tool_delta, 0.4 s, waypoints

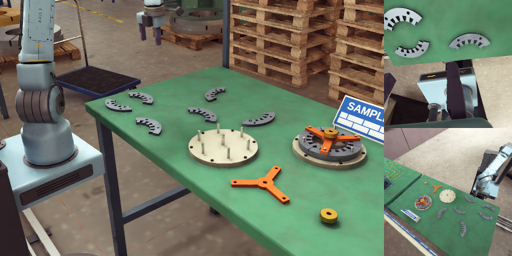R -125 364 1346, 3 100 5, 67 2 -74, 72. Base. Camera 636, -1 46 89, 100 2 0

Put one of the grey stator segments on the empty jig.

R518462553506521455500 B500500500
